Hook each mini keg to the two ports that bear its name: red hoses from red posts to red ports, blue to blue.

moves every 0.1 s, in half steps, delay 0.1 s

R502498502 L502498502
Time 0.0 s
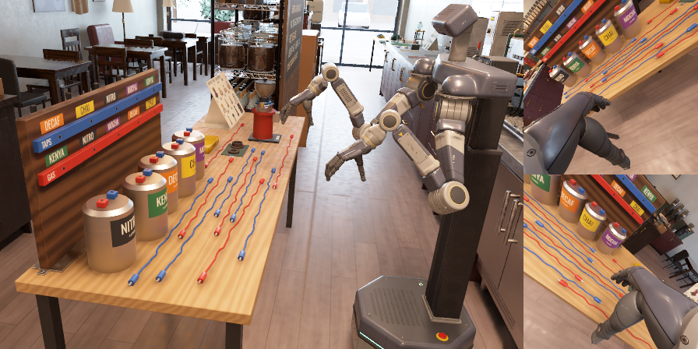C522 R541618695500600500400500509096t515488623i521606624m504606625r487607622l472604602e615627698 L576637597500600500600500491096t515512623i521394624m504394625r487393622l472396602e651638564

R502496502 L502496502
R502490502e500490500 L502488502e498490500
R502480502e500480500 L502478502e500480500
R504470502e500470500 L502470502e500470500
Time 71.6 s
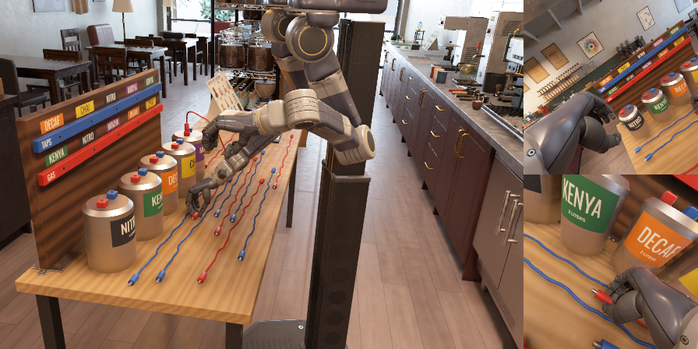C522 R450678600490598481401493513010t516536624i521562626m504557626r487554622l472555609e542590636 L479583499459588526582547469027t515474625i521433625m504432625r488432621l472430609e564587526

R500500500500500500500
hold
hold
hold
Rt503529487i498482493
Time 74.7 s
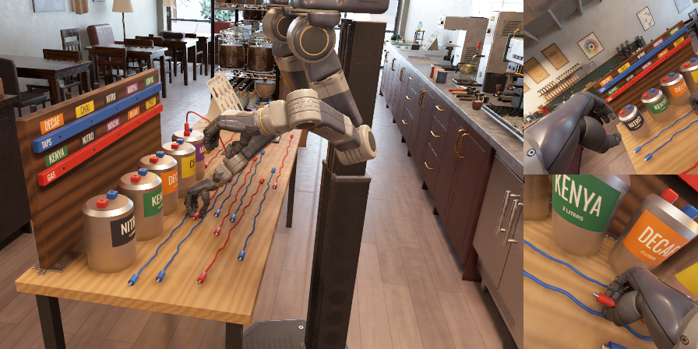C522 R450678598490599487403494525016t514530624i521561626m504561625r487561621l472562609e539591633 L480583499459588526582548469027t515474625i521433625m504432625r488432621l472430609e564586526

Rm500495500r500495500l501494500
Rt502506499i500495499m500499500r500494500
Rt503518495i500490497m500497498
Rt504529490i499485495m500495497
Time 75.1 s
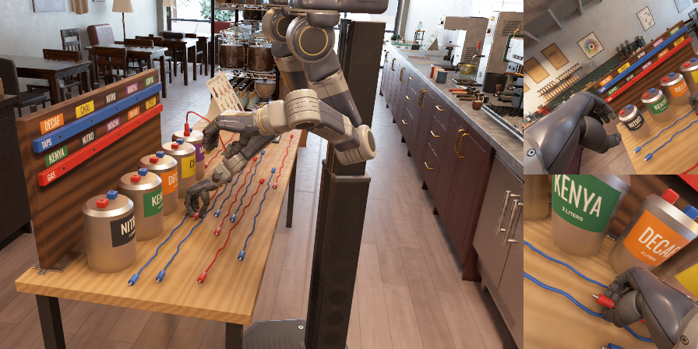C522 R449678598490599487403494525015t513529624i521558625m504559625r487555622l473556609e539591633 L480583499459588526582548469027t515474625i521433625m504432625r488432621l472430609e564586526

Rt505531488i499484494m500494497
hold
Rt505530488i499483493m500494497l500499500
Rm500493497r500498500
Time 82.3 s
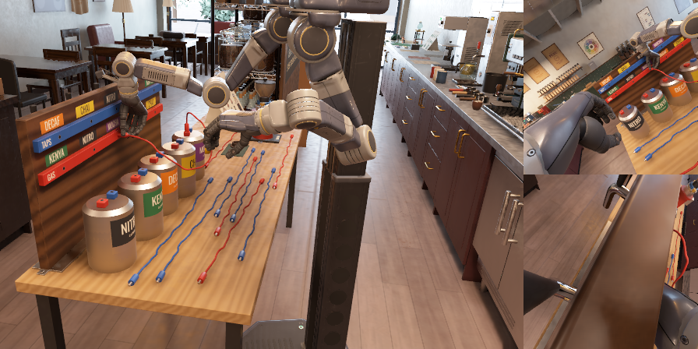C522 R387613617482591462525541588011t512531625i522556627m510558627r487552623l472549609e464576619 L480583499459588526582548469027t515474625i521433625m504432625r488432621l472430609e564587526

hold
hold
R482498502500500504500
R490498501
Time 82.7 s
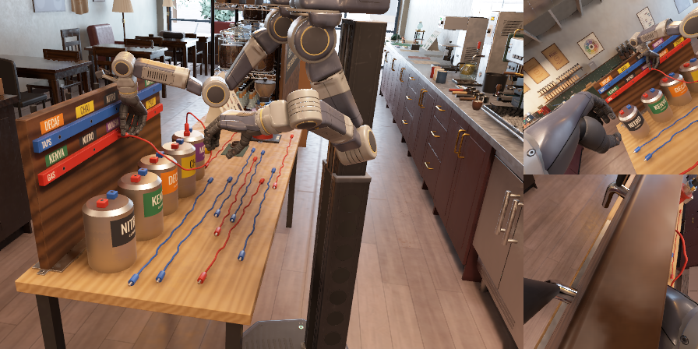C522 R387613617483591462527541587011t511531625i522556627m510558627r487553623l472549609e463575619 L480583499459587526582548469027t515474625i521433625m504432625r488432621l472430609e564587526

R496498500500500502500
R502500500t510551471i497469484
R502500500t507541480i498478489m495488493r501497497l499505500
Rt504516494i499498497m494500497r500508499l498511501
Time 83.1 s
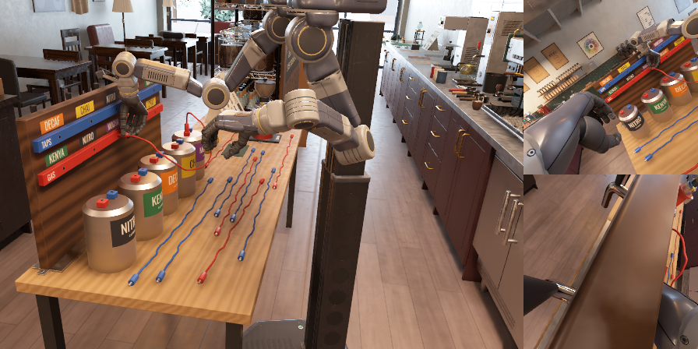C522 R388613617482591462526541587011t512531625i522556627m510558627r487553623l472549609e465576619 L479583499459588525583547469027t515474625i521433625m504432625r488432621l472430609e563587526

Rt503497499i500511499m495510499r500513500l499517501
Rt504494500i501514500m498509499r501510499l501515500
Rt504493500i501510499m499508500r500509499
Ri500503499m500502500r500504499l501505499
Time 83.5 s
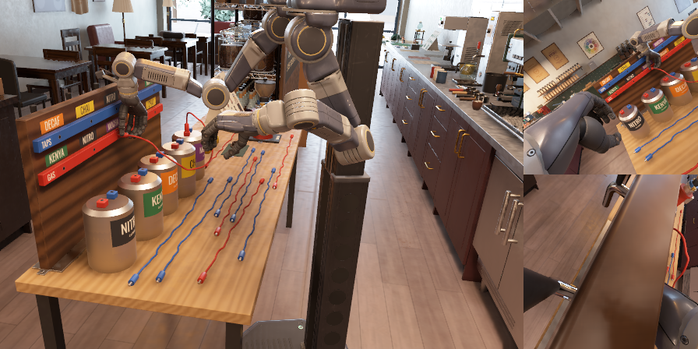C522 R387613617482591462526541587025t515528625i521568626m504567626r488565622l472567610e465577619 L479584499459588526583547469027t515474625i521433625m504432625r488432621l472430609e564586526

Rt500499500r500502500
Ri500498500
Rt499501500
hold
hold
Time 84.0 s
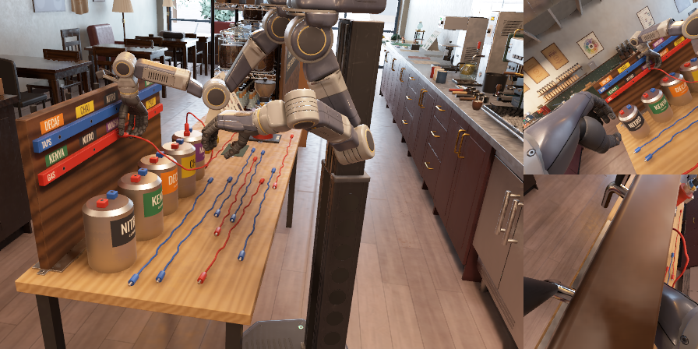C522 R388613617482591462526541587027t516526625i521568625m504568626r488568621l472570609e465577619 L479583499459588525583547469027t515474625i521433625m504432625r488432621l472430609e564586527

hold
R515474507500498500500
R527450512500494500500
R539442508503486508500
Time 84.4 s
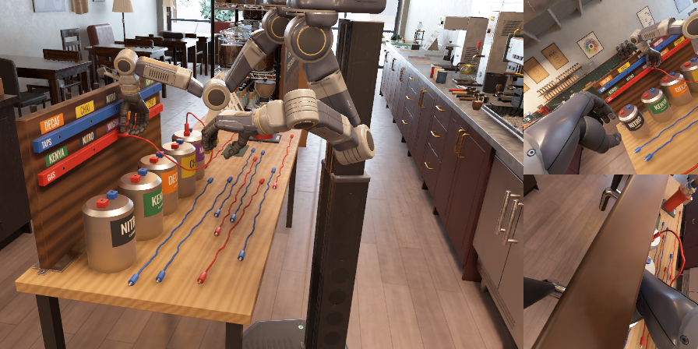C522 R389609618482591462525541588027t515526624i521567625m504568626r488568621l472570609e465577619 L479583499459588526583547469027t515474625i521433625m504432625r488432621l472430609e564586527

R550444501504480518500
R556450493504474526500
R557460485507472532500
R556468479507470537500
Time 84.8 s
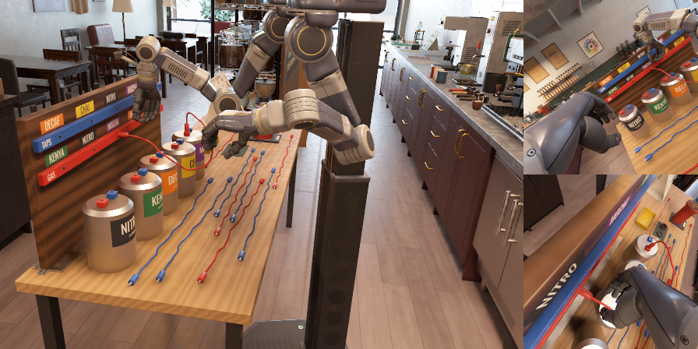C522 R400598617475589462504541591027t515526624i521567625m504568626r488568621l472570609e474584621 L479583499459588526583547469027t515474625i521433625m504432625r488432621l472430609e564586527

R560472474508466539500
R574478469510462539500
R587486460511460535500
R600494449516460523500
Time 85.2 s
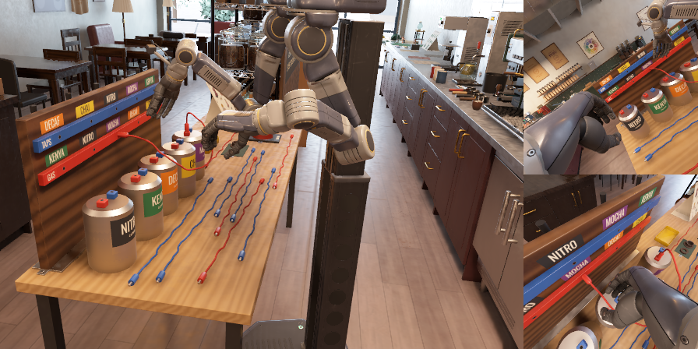C522 R414592611460582459468530590027t515526624i521567625m504568626r488568621l472570609e496593624 L479583499459588526583547469027t515474625i521433625m504432625r488432621l472430609e564586526

R607504442519460510500
R609510440520460500500
R607512440521462492500
R603524442523462488500
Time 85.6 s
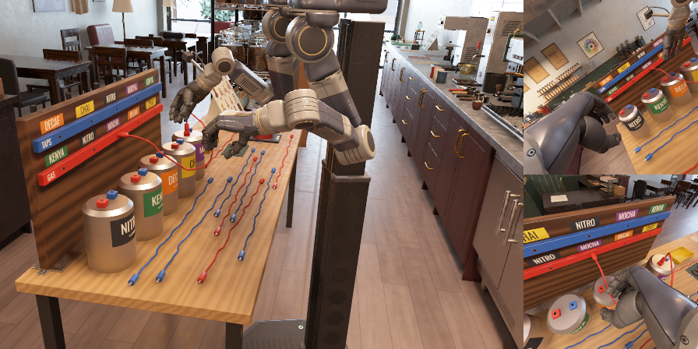C522 R435593599466585459443515580027t515526624i521567625m504568626r488568621l472570609e522595627 L479583499459588526582547469027t515474625i521433625m504432625r488432621l472430609e564587526

R595542445523462490500
R574572451524464494500
R554598457522466500500
R543612462523466506500
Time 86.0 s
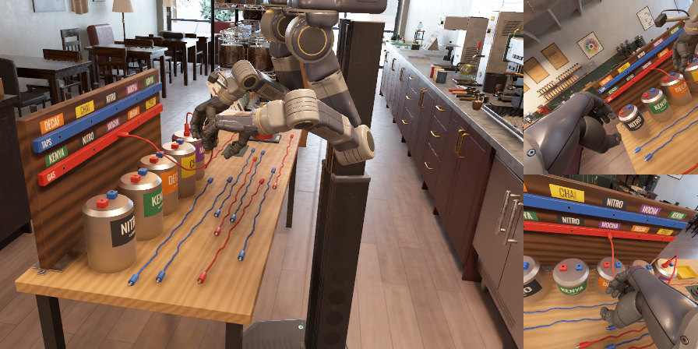C522 R457606586483594470421505561027t515526624i521567625m504568626r488568621l472570609e535592635 L479583499459588526582547469027t515474625i521433625m504432625r488432621l472430609e564587526

R537616466523466510500
R535618467521466510500
R533618467521466508500
R531618471520466504500
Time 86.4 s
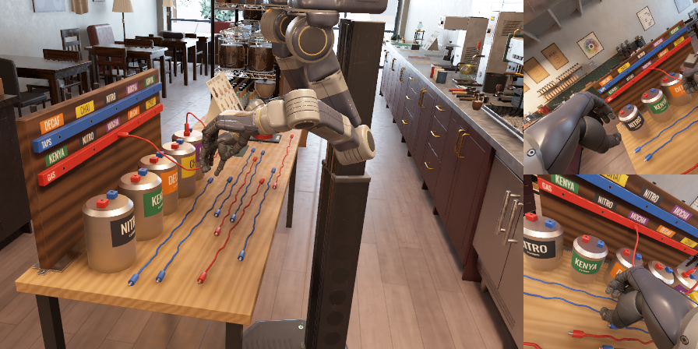C522 R466633578483597482408490537027t515526624i521567625m504568626r488568621l472570609e543588643 L479583499459588525582547469027t515474625i521433625m504432625r488432621l472430609e564587526

R528618473518470498500
R518616482513480493500
R509606491507490491500
R504578496503496492500
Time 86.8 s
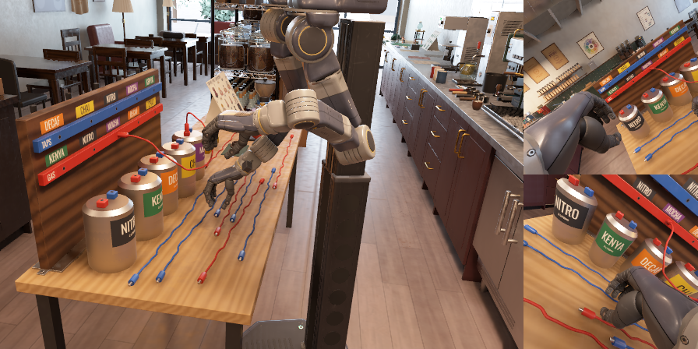C522 R471656574487599491402488518027t515526624i521567625m504568626r488568621l472570609e538590642 L479583499459588525582547469027t515474625i521433625m504432625r488432621l472430609e564587526

R500548500501498492500
R500522502
hold
hold
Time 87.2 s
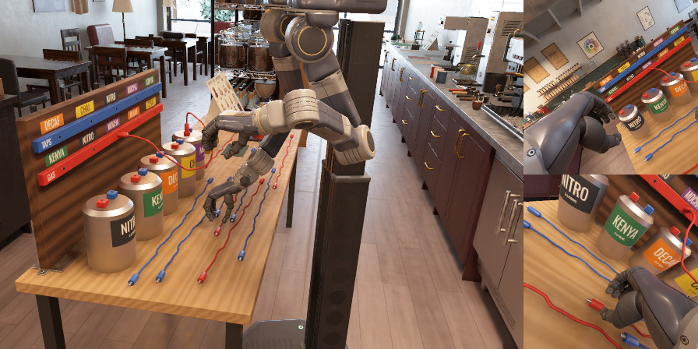C522 R471668573492599493401493515027t515526624i521567625m504568626r488568621l472570609e535592639 L479583499459588526582547469027t515474625i521433625m504432625r488432621l472430609e564587526

hold
R500524500500502500500t500503500i500498500m500497500r500498500l500497500
R500548500t500507498i500497499m500498499
R500544500t500502500i500498500m500498500
R500528500t501508498i500496499m500497499
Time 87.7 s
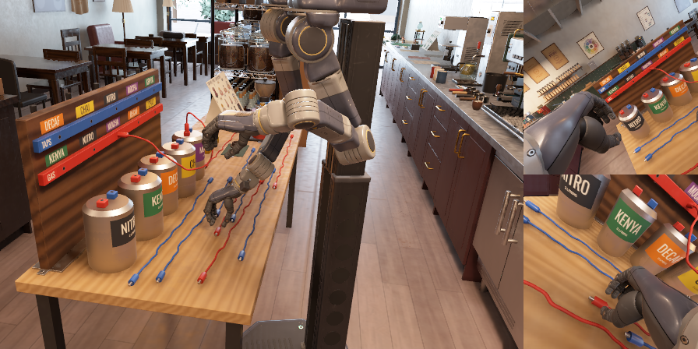C522 R471674573492599493402493516022t515529624i521565625m504566625r488566621l472568609e532593638 L479583499459588526582547469027t515474625i521433625m504432625r488432621l472430609e564587526

R500518500t500498501i500500501m500500501
R502514500t500505499i500498500m500498500
Rt499496501i500501500m500501500
Rt500501501i500496500m500496500r500497500l500495500
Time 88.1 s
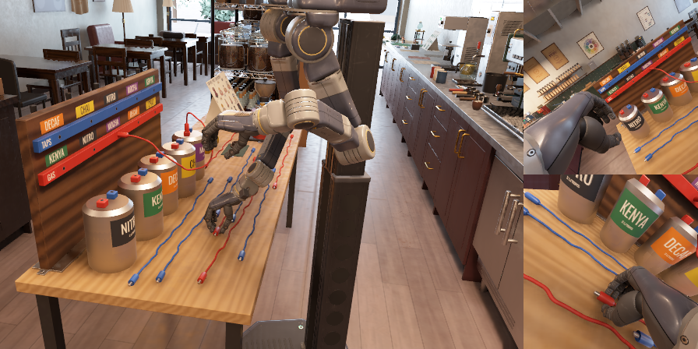C522 R471678573492599493402493516018t515532624i521564625m504564626r488566621l472567609e530593637 L479583499459588526582547469027t515474625i521433625m504432625r488432621l472430609e564586526

R500504502t500496501i500501500m500495500r500496500
Rr500496500l500494500
Rt501504499i500497499m500499499r500494500l500496500
Rt502516495i499490497m500497498
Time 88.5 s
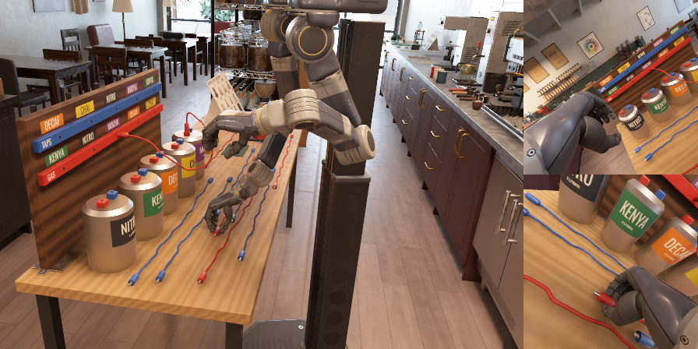C522 R471678573492599492402493516017t515531624i521564625m504561626r488562621l472562609e530593637 L479583499459588526582547469027t515474625i521433625m504432625r488432621l472430609e564586526

Rt503527490i499485495m500495497
Rt503527489i499486495m501493497
Ri499485495
Rm501492497r500499500l500499500
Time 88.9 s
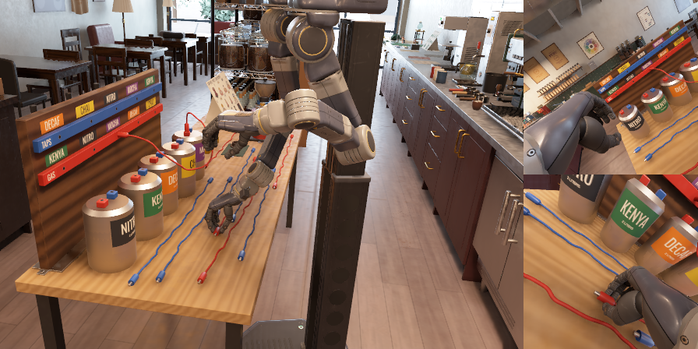C522 R471679573492599492402493516012t515535623i521562625m504562625r488558621l472559609e530593637 L479583499459588526582547469027t515474625i521433625m504432625r488432621l472430609e564587526

Rr500498500
Rt503525489i500484494
R500500502
R500486502
